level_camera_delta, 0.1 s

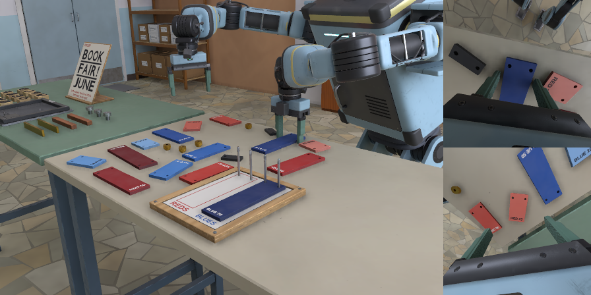R -117 305 1450, 1 100 1, -96 1 -30, 110. L 187 422 1260, 0 100 0, 66 0 -75, 69. Base. Camera 434, -2 33 94, 100 5 0

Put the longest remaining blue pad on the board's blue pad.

R500500500 L500500500501500500471
